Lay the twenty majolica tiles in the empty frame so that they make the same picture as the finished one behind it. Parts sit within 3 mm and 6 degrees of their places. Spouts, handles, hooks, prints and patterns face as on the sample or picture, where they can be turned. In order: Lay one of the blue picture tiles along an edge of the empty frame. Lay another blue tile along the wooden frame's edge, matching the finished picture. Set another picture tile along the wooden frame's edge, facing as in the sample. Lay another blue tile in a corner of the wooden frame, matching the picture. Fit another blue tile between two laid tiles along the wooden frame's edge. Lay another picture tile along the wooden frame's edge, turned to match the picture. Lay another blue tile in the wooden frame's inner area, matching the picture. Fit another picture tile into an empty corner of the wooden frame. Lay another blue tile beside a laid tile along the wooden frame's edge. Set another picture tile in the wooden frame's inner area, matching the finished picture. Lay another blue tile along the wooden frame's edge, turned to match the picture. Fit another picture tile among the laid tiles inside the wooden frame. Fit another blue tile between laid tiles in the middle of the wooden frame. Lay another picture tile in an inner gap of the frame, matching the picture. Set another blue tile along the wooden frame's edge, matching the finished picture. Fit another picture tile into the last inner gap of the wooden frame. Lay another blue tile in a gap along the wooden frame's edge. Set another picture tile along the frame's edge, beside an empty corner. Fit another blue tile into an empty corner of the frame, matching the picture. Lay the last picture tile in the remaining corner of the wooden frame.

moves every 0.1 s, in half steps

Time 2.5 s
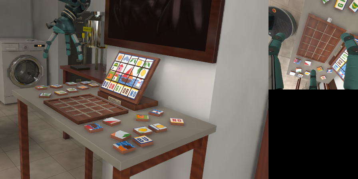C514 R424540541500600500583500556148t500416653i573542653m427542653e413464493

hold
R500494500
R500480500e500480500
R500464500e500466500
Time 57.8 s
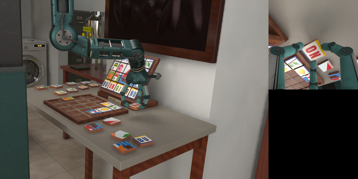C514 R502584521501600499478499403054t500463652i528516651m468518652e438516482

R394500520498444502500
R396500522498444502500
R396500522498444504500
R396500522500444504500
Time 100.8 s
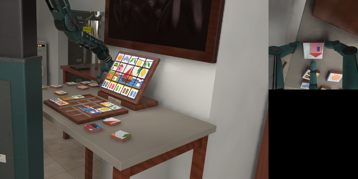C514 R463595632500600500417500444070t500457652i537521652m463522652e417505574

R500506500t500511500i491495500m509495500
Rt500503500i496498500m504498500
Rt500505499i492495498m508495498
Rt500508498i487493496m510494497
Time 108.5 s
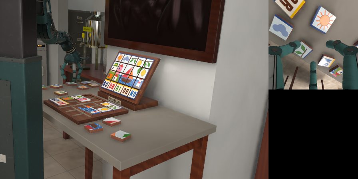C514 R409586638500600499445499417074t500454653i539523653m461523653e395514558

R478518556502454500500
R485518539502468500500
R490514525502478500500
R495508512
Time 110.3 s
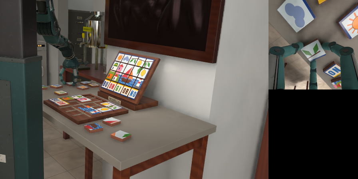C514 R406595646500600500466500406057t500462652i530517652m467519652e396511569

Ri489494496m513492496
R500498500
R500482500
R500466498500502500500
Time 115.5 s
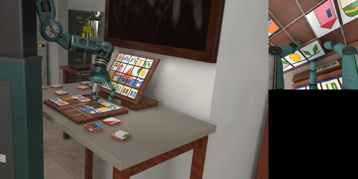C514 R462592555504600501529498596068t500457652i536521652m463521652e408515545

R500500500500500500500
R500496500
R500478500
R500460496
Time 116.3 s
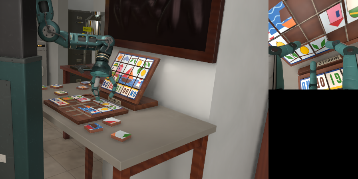C514 R465585547503600501523498597072t500455652i538522652m462522652e406515543

R535496406498476502500
R538496395498474502500
R538498391498474502500
R540500389498474500500
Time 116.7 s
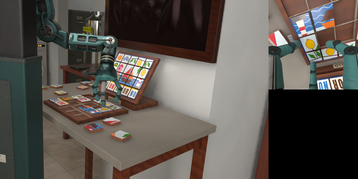C514 R473584525501600501504499600074t500454652i539523652m461522652e408515539

R540500389498474500500
R540500391498472500500
R538500391498472500500
R538500391498474500500
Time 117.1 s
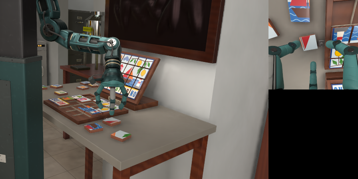C514 R481584500500600501484499599074t500454652i539523652m461522652e416513533

R540500389498474500500
R540500391498474500500
R535500404498476498500
R530500420498480498500
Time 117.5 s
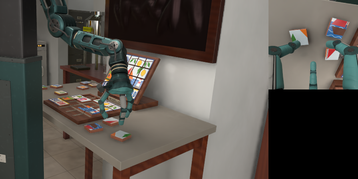C514 R489585477499600501465499594074t500454652i539523652m461522652e427508522

R522500444498486498500
R515498463498492498500
R505500482500496500500
R502500496500498500500
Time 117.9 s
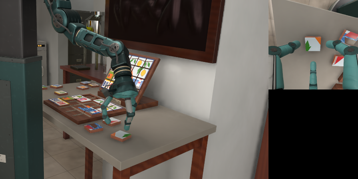C514 R493585468500600500458499591074t500454652i539523652m461522652e432504515

hold
hold
hold
R498508500e498510502
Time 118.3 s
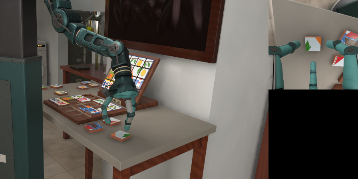C514 R493585468500600500458500591074t500454652i539523652m461522652e432504516

R498522500e498524502
R500528500e500530500
R500520500e500522500
hold
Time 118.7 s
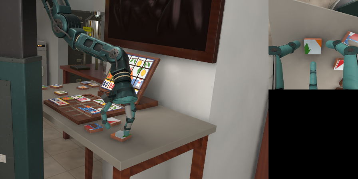C514 R493589468500600500458500591074t500454652i539523652m461522652e432509516

hold
R500518500t500501500i499499500m501499500
R502536500t500502500i497498500m503498500
R502530500t500506500i493496500m508496499
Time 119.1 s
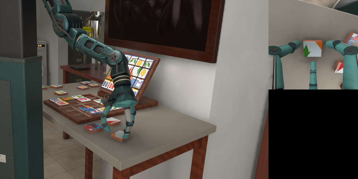C514 R493593468500600500458500591072t500455652i538522652m462522652e435507514

R502514500t500504500i497498500m503498500
R500504500t500508500i494497500m504498500
Rt500504501m503498501
Rt500504500
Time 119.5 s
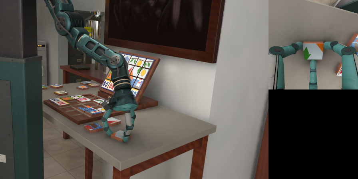C514 R493595468500600500458500591060t500462652i533519652m467519652e436506514

Rt500499500i501501500m504498500
Rt500504499i497498499
Rt500508498i492495498m507496498
R500498500t500511497i487492496m511494496
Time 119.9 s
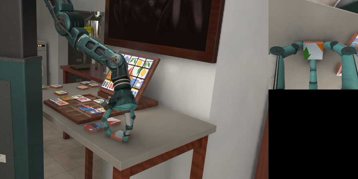C514 R493595468500600500458500591056t500463652i533519652m471517652e436506514

R500482500t500511497i487492496
R500466502
R495466508500502500500
R491474517
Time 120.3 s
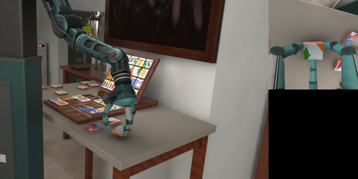C514 R493590469500600500459500591054t500463652i532519652m472516652e432509516

R486476529500502500500
R481478543500504500500
R471482562500506498500
R464488580498508498500
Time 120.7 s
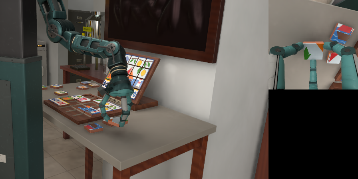C514 R488585478501600500461500592054t500463652i532519652m472516652e423515524

R457494589498508498500
R457498591500508496500
R457500591500508494500
R457500591500508494500
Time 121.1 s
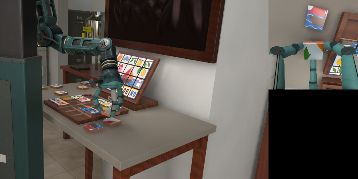C514 R479584498504600498467503594054t500463652i532519652m472516652e408520534

R457502593500508494500
R457502593499508492500
R457504591499508490500
R457504589501508490500
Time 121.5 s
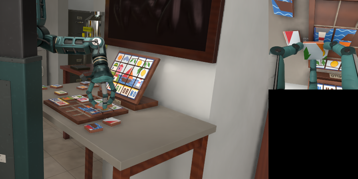C514 R470584519511599496474507596054t500463652i532519652m472516652e393521539

R462506579501508492500
R471506564501506492500
R478506547500504494500
R486506531500502496500
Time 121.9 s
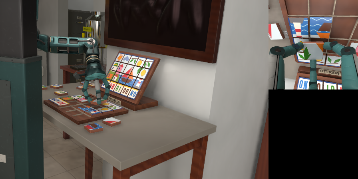C514 R463585533517598495479509597054t500463652i532519652m472516652e386521537

R495504516
R500502506502500500500
R500500500
hold
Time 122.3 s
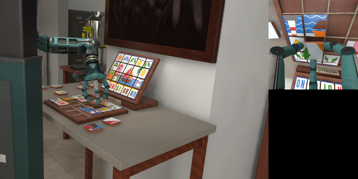C514 R462586535518598495479509597054t500463652i532519652m472516652e386521536

R500502500
R500512500
R500522500
R500520500m509496497
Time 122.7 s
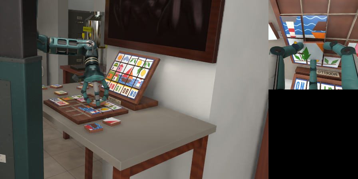C514 R462589535518598495479509597054t500463652i532519652m472516652e386521536

R498514500500502500500
R496508500m509496497
R494504500t500507498i490494497m507497498
R494502500t500503499i497498499m502499499
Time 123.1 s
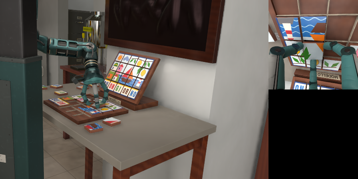C514 R461591535518598495480509598055t500463652i532519652m472516652e386521536

Rt500499500i501500500m499500500
Rt500499500i501501500m499501500
Rt500498500i501501500m499501500
Rt500498500i502501500m498501500
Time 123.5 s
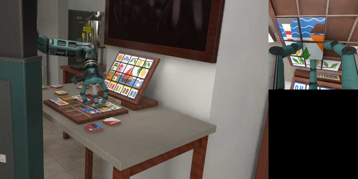C514 R461591535518598495480509598059t500461652i534520652m470517652e386521536

Rt500496500i504502500m497502500
Rt500497500i503502500m496502500
Ri501501500m495503500
hold
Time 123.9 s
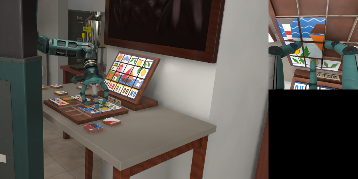C514 R461591535518598495480509598066t500458652i536521652m465520652e386521536

hold
Ri501500501
hold
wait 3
R500478500i501501500
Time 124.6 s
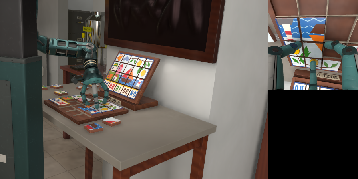C514 R461590535517598495480508598068t500458652i536521653m464521652e386521536

R500460498500498500500
R505470490500494502500
R511490481500490506500t500497500i502501500m497502501
R522496470499484510500
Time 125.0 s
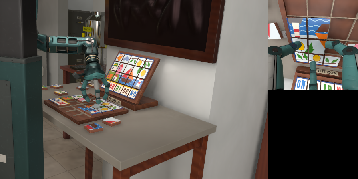C514 R463585532515599496474508596071t500456652i538522652m463522652e385521536

R527496458499478512500i502501500
R532498448499472512500
R534498442501468512500
R537500439501468510500
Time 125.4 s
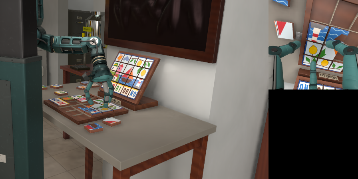C514 R470585520506600499453503588074t500455652i539523652m461522653e391521539

R537502439499468508500
R537504439499466508500
R537508439500466506500
R532514444498470504500
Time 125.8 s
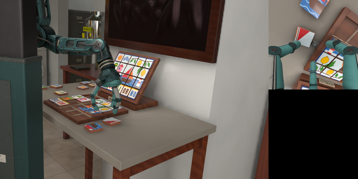C514 R478586507501600501433500574074t500455652i539523652m461522653e401521537

R526516454498474502500
R519516467500482500500
R512514477500490498500
R507508488498494498500
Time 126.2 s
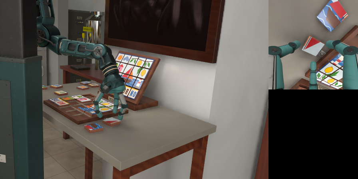C514 R482590500500600500424500565074t500455652i539523652m461522653e407520534

hold
hold
hold
hold
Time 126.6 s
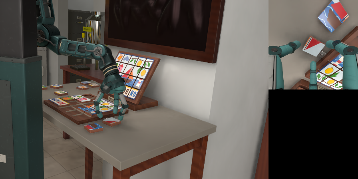C514 R482590500501600500424501565074t500455652i539523652m461522653e407520534

R498518500m501500500
R500534500t500504500i495497499m505497499
R500528500t500502500i498499500m502499500
R500514502t500507500i494497500m506497500
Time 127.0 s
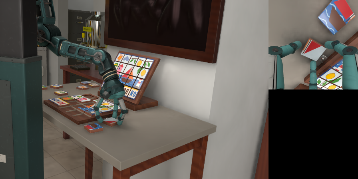C514 R482595500500600500424500565068t500457652i537521652m464521652e408520533

R500506500t500510500i492495500
Rt500505500i496498500m504497500
Rt500505500i501500500m501500500
Rt500501499i497498499m504498499
Rt500505499i491495498m509495498
Rt500508497i486492496m514492496
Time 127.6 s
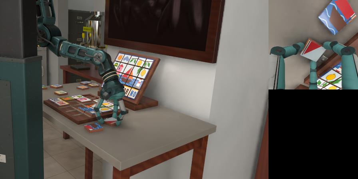C514 R482595500501600500424501565057t500465652i533519652m467519653e408520533

R500496500t500509498
R500480500
R498466502t500507498
R493464512
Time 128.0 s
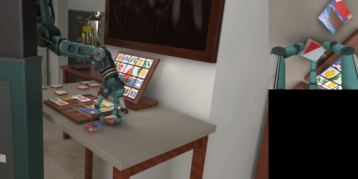C514 R482591500501600500424501565055t500467652i532518652m468519652e407520534

R484468523502502500500
R473472540500504500500
R461476559500506500500
R452486575502506496500
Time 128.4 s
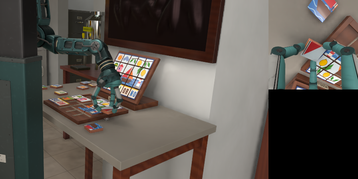C514 R476585509501600500426501567055t500467652i532518652m468519652e399521537

R444494584502506494500
R441498586503506492500
R443502586503506490500
R446504582503506490500
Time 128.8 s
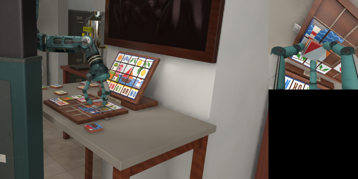C514 R464584528508600501429505570055t500467652i532518652m468519652e381520538

R448504576505506488500
R457506565505506488500
R466506552505504490500
R477504538504502494500
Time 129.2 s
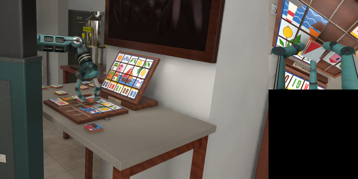C514 R454585542516599502433510573055t500467652i532518652m468519652e372518530

R486504525502502496500
R493504512
R498502504502500500500
hold
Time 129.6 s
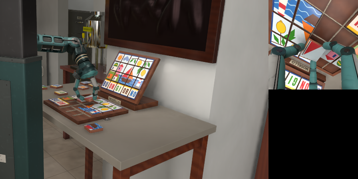C514 R452586545518598503433510574055t500467652i532518652m468519652e372518528

hold
R498512500
R498524500500502500500
R500522500
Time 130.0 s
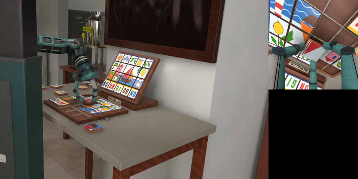C514 R452589545518598503434510574055t500467652i532518652m468519652e373518528

R498516500
R494508500
R492502499t500505498i490495497m510494497
Rt500502499i497498499m503498499
